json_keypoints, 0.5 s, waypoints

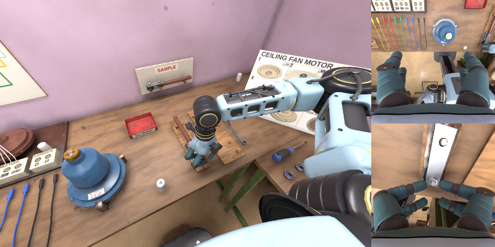R 332 -202 45, -8 -1 -100, 23 -97 -1, 17, tips 19 -17 109, 19 16 109, -19 18 109, -19 -18 108. L 412 240 459, 0 0 -100, 0 -100 0, 112, tips 19 66 131, 19 -66 131, -19 -66 131, -19 66 131. Base. Head -25 47. Camera 125 -34 515, 62 -29 -73, -42 -91 0
{"right": {"points": [341.8, -200.1, 164.3, 327.6, -183.7, 44.9, 336.2, -219.6, 44.6], "thumb": [18.6, -16.8, 108.8], "index": [18.6, 16.3, 108.9], "middle": [-18.6, 17.8, 108.7], "ring": [-18.6, -18.0, 108.5]}, "left": {"points": [412.3, 240.4, 579.3, 412.1, 174.6, 459.3, 412.0, 306.3, 459.2], "thumb": [18.6, 66.1, 131.0], "index": [18.6, -66.1, 131.0], "middle": [-18.6, -66.1, 131.0], "ring": [-18.6, 66.1, 131.0]}, "base": [0.0, 0.0, 0.000], "head": [-0.436, 0.821]}

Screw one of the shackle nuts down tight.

{"right": {"points": [350.3, -207.6, 164.3, 328.3, -211.6, 44.8, 364.6, -222.1, 44.5], "thumb": [18.6, -16.9, 108.8], "index": [18.6, 16.5, 108.8], "middle": [-18.6, 17.5, 108.9], "ring": [-18.6, -17.0, 108.5]}, "left": {"points": [412.2, 240.4, 579.2, 412.1, 174.5, 459.2, 412.1, 306.2, 459.2]}, "base": [0.1, 0.0, 0.000]}
